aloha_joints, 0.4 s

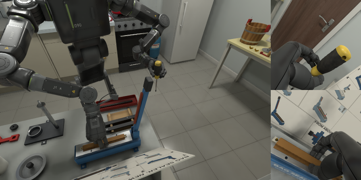R joints 65 30 -97 84 26 -64 93, 550 -148 82, 5 0 -100, 96 -27 5, 15, tips 14 32 124, 24 62 126, 6 62 125, -10 42 56, -22 42 51. L joints 31 61 -79 125 137 70 7, 443 218 237, 81 -55 -20, -56 -83 0, 20, tips 15 -29 124, 23 -63 125, 6 -65 125, -10 -43 56, -22 -42 51. Torso joints 392. Base. Camera 877 -176 659, -63 38 -68, 52 85 -1
[0.548, 1.060, -1.383, 2.175, 2.390, 1.224, 0.129, 0.21, 0.015, -0.029, 0.124, 0.023, -0.063, 0.125, 0.006, -0.065, 0.125, -0.010, -0.043, 0.056, -0.022, -0.042, 0.051, 1.137, 0.515, -1.698, 1.464, 0.454, -1.119, 1.631, 0.16, 0.014, 0.032, 0.124, 0.024, 0.062, 0.126, 0.006, 0.062, 0.125, -0.010, 0.042, 0.056, -0.022, 0.042, 0.051, 0.392, 0.000, 0.000, 0.000]

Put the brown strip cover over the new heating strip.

[0.548, 1.061, -1.383, 2.176, 2.390, 1.224, 0.128, 0.06, 0.018, -0.046, 0.119, 0.022, -0.056, 0.123, 0.006, -0.058, 0.123, -0.010, -0.043, 0.056, -0.021, -0.042, 0.051, 1.155, 0.529, -1.686, 1.500, 0.470, -1.146, 1.620, 0.38, 0.014, 0.018, 0.124, 0.024, 0.074, 0.126, 0.006, 0.075, 0.125, -0.010, 0.042, 0.060, -0.022, 0.041, 0.054, 0.392, 0.000, 0.000, 0.000]
